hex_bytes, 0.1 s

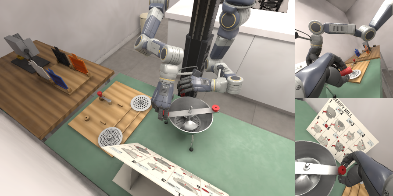R 47 539 376, 0 100 0, -33 0 -94, 32, tips 14 23 124, 23 70 125, 6 71 125, -9 40 63, -21 38 57. L 143 567 554, -70 66 25, 70 70 11, 18, tips 16 -30 124, 21 -63 125, 4 -63 125, -12 -62 122, -27 -61 109. Base. Camera 710, -4 76 65, 100 5 0

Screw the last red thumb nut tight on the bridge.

7F47FD7FE7EC8107DCA94800800800800800800800800800800800800800800800800800800800800800F99800800800800800800800800800800800800800800800800800800
